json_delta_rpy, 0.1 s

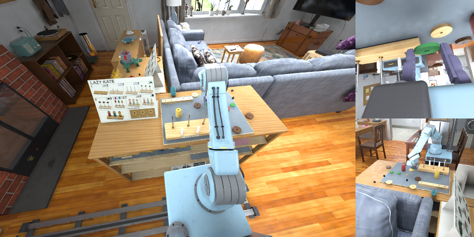R 594 -141 99, -53 1 -85, -3 -100 0, 39. Base. Head -10 52. Camera 14 171 716, 61 -11 -79, -18 -98 0

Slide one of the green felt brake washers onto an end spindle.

{"arm": {"position": {"x": -6.7, "y": 18.7, "z": 8.6}, "grip": 0.41}}
